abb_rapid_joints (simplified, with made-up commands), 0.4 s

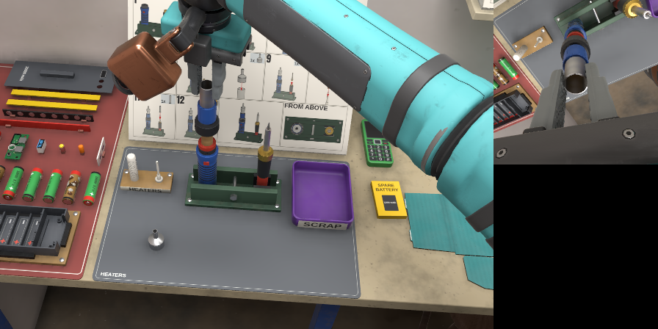R joints -2 13 76 0 91 -123, 793 30 254, 0 0 -100, -81 -58 0, 21. Camera 291 373 814, 49 -42 -77, -60 -80 5
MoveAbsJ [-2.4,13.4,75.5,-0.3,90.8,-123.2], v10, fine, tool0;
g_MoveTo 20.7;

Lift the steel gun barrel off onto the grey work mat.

MoveAbsJ [-3.0,13.7,69.1,-0.3,96.9,-121.3], v150, fine, tool0;
g_MoveTo 12.5;
